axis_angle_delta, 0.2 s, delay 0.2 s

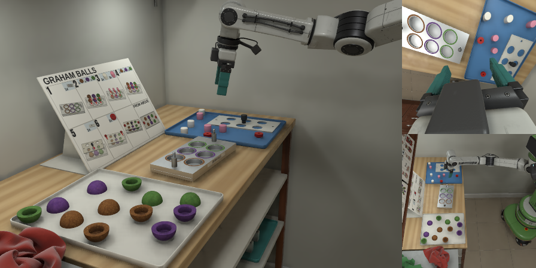R 884 -438 203, 16 -10 -98, 8 -99 11, 94. Base. Camera 876 755 448, 6 -95 -32, -100 -6 -1

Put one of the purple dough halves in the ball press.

position: 7.7 7.9 2.1; rotation: -0.39 -0.90 0.21 5.0
